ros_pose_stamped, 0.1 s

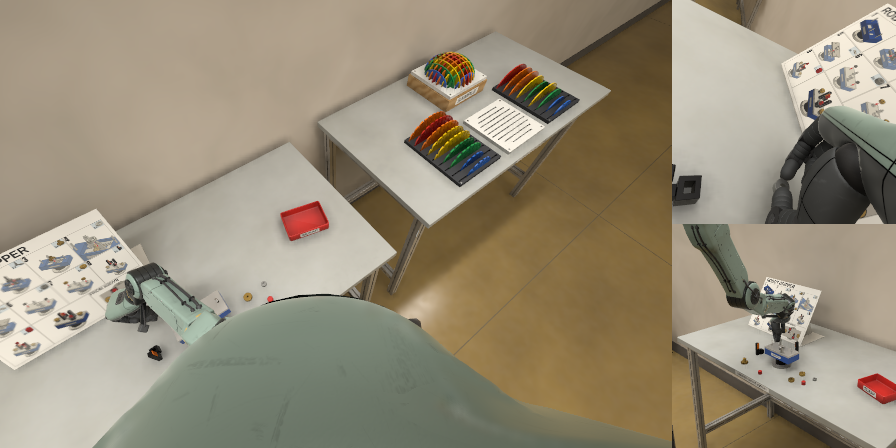R 441 515 42, -1 -1 -100, 9 100 -1, 3, tips 22 38 128, 24 68 131, 8 52 81, -13 50 72. Base. Camera 99 -9 988, 53 -8 -85, -15 -99 0
pose: {position: {x: 0.4415, y: 0.5152, z: 0.0422}, orientation: {x: -0.044, y: -0.999, z: 0.005, w: 0.004}}
gripper: {position: 0.0034}
thumb: {thumb_x: 0.0223, thumb_y: 0.0377, thumb_z: 0.1285}
index: {index_x: 0.0245, index_y: 0.0680, index_z: 0.1306}
middle: {middle_x: 0.0082, middle_y: 0.0524, middle_z: 0.0809}
ring: {ring_x: -0.0132, ring_y: 0.0497, ring_z: 0.0716}
base: {forward: 0.0000, left: 0.0000, turn_left: 0.000}

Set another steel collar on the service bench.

pose: {position: {x: 0.4414, y: 0.5148, z: 0.0139}, orientation: {x: -0.040, y: -0.999, z: 0.001, w: -0.001}}
gripper: {position: 0.0000}
thumb: {thumb_x: 0.0223, thumb_y: 0.0397, thumb_z: 0.1272}
index: {index_x: 0.0246, index_y: 0.0648, index_z: 0.1288}
middle: {middle_x: 0.0082, middle_y: 0.0524, middle_z: 0.0808}
ring: {ring_x: -0.0132, ring_y: 0.0498, ring_z: 0.0715}
base: {forward: 0.0001, left: 0.0000, turn_left: -0.001}
